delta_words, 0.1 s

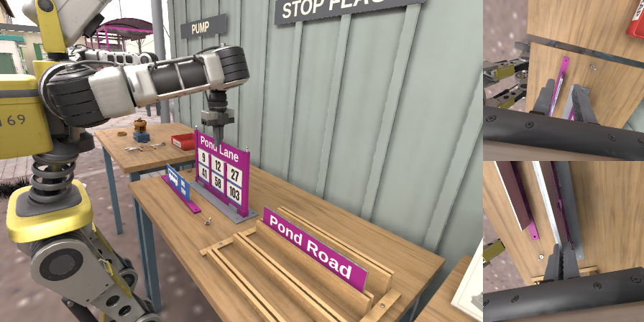R -78 266 895, 1 100 0, 80 0 60, 3. L -368 196 1082, 0 100 0, 80 0 60, 30. Base. Camera 493, 1 35 94, 100 -3 0

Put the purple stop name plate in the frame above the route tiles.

R up 14 tipaway 0 open 27 L right 19 down 20 near 23 tipaway 0
